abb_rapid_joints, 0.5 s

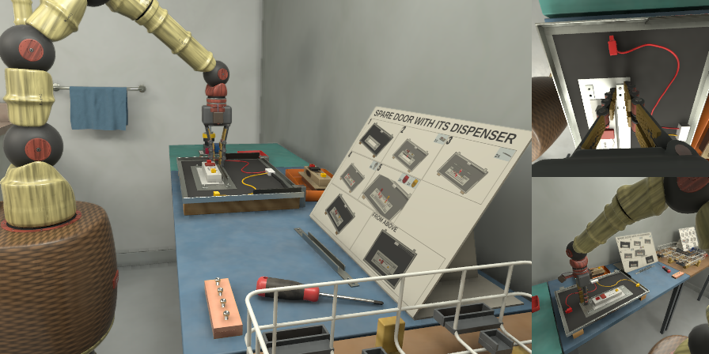R joints -28 3 29 95 0 54 114, 491 250 23, 0 0 -100, 100 8 0, 15. Torso joints 80. Camera 431 -1037 301, 17 95 -25, 99 -17 2
MoveAbsJ [-28.4,2.5,28.7,94.8,0.0,53.6,114.0], vmax, fine, tool0;
g_MoveTo 15.0;
Set_torso [80.4];

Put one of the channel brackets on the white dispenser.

MoveAbsJ [-28.4,2.6,28.8,94.9,0.0,53.4,114.0], vmax, fine, tool0;
g_MoveTo 30.0;
